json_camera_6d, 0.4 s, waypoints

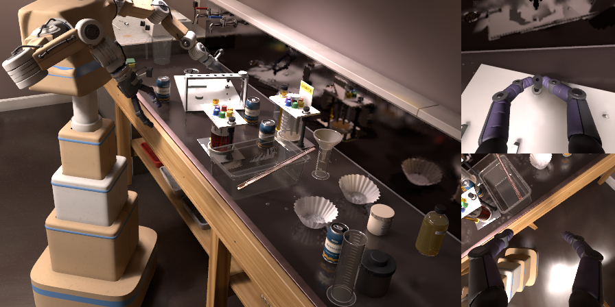R -235 -123 1552, 50 70 51, -14 64 -75, 84, tips 0 -51 146, 0 50 146. L -15 -405 2638, 63 41 66, 47 47 -74, 11, tips 0 13 146, 0 -15 146. Base. Camera 1059, 7 -86 -50
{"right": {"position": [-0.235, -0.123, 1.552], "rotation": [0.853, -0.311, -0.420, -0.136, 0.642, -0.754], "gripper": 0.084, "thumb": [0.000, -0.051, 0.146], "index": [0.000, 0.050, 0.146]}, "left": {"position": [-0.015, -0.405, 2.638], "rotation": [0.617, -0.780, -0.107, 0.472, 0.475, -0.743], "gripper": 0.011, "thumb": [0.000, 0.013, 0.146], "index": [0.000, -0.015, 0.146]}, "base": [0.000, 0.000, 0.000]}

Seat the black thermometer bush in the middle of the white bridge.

{"right": {"position": [-0.235, -0.123, 1.552], "rotation": [0.852, -0.312, -0.420, -0.136, 0.643, -0.754], "gripper": 0.084, "thumb": [0.000, -0.051, 0.146], "index": [0.000, 0.050, 0.146]}, "left": {"position": [0.035, -0.463, 2.520], "rotation": [0.666, -0.715, -0.210, 0.277, 0.499, -0.821], "gripper": 0.000, "thumb": [0.000, 0.004, 0.141], "index": [0.000, 0.001, 0.140]}, "base": [0.000, 0.000, 0.000]}
